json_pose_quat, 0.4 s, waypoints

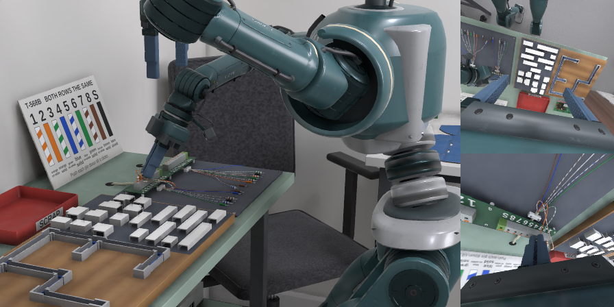R 499 -2 849, 36 34 -87, -70 72 -1, 4. L 354 200 1126, 0 0 -100, 0 100 0, 110. Base. Camera -212 1418 1376, 33 -90 -29, -94 -35 1
{"right": {"position": [0.499, -0.002, 0.849], "rotation": [0.238, -0.364, 0.895, 0.094], "gripper": 0.004}, "left": {"position": [0.354, 0.200, 1.126], "rotation": [0.000, 0.001, -1.000, 0.000], "gripper": 0.110}, "base": [0.000, 0.000, 0.000]}

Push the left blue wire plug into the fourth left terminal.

{"right": {"position": [0.499, -0.002, 0.850], "gripper": 0.019}}
